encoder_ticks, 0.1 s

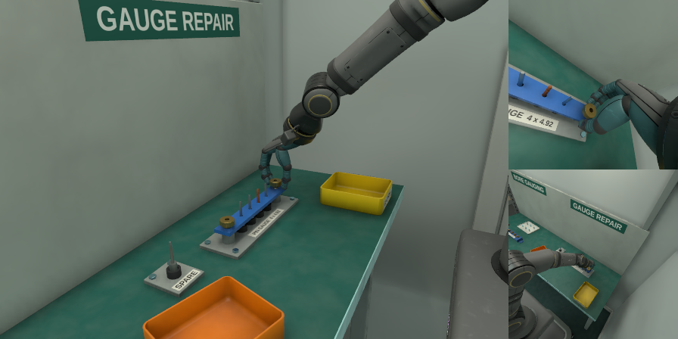R joints 18 17 10 114 -34 15 40, 523 -74 854, -1 1 -100, 95 -32 -1, 30, tips 12 18 105, 20 60 105, 5 60 105. Torso joints 461. Base. Camera 199 552 1142, 48 -80 -35, -86 -51 -3
2254,2243,2166,3348,1665,2223,2501,30,12,18,105,20,60,105,5,60,105,461,0,0,2048

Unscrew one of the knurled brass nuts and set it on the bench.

2011,2277,1988,3292,1507,2411,2976,30,13,17,105,20,59,105,5,60,105,461,0,0,2048
